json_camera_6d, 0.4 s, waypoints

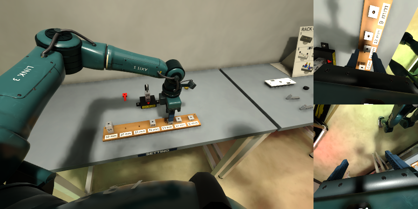R 489 188 6, 0 71 70, -95 -21 22, 110. L 55 43 580, 1 71 70, 15 69 -70, 38. Base. Head 18 44. Camera 500, 0 -71 -70
{"right": {"position": [0.489, 0.188, 0.006], "rotation": [-0.302, 0.667, -0.681, -0.953, -0.211, 0.216], "gripper": 0.110}, "left": {"position": [0.055, 0.043, 0.580], "rotation": [0.988, -0.115, 0.104, 0.155, 0.694, -0.703], "gripper": 0.038}, "base": [0.000, 0.000, 0.000], "head": [0.307, 0.775]}

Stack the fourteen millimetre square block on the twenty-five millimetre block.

{"right": {"position": [0.489, 0.188, 0.006], "rotation": [-0.302, 0.667, -0.681, -0.953, -0.211, 0.216], "gripper": 0.110}, "left": {"position": [0.060, 0.070, 0.603], "rotation": [0.973, -0.166, 0.159, 0.230, 0.685, -0.692], "gripper": 0.038}, "base": [0.000, 0.000, 0.000], "head": [0.304, 0.775]}
